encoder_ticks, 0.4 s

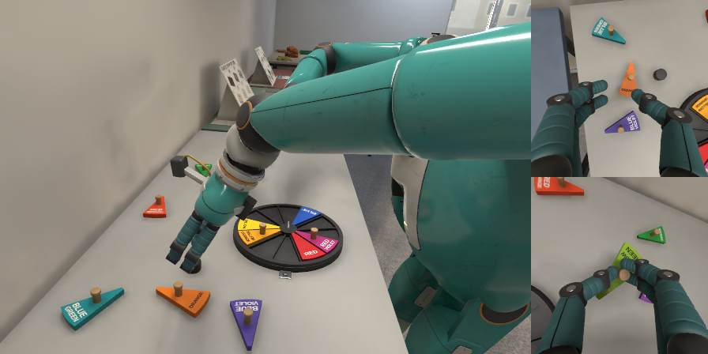R joints 79 55 -81 116 -138 85 -20, 512 -190 109, 57 -21 -79, 14 -93 35, 4, tips 0 -9 144, 12 9 145, -12 14 146. L joints 85 80 -87 114 -109 52 -38, 510 279 141, 45 -9 -89, -18 -98 1, 32, tips 0 25 146, 12 -24 147, -12 -24 147. Torso joints 487. Base. Camera 377 701 460, 6 -91 -41, -99 -9 5
2942,2670,1126,3364,483,3017,1817,4,0,-9,144,12,9,145,-12,14,146,3016,2955,1054,3342,805,2642,1612,32,0,25,146,12,-24,147,-12,-24,147,487,0,0,2048

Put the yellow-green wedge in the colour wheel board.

2968,2490,1117,3397,474,3167,1928,0,0,-5,142,12,8,144,-12,8,144,3015,2955,1054,3342,805,2642,1612,32,0,26,145,12,-23,147,-12,-24,147,487,0,0,2048
